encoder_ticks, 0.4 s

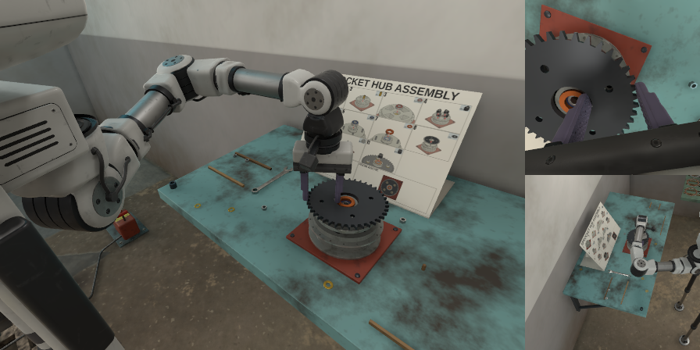R joints -17 102 84 118 77 89 64, 552 -290 115, 1 0 -100, -26 97 -1, 56. Torso joints 596. Base. Camera 75 -438 500, 71 44 -55, 47 -88 -9
1851,3209,3008,3390,2927,3061,2775,56,596,0,0,2048

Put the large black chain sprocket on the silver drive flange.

1845,3206,3007,3397,2934,3053,2773,47,597,0,0,2048
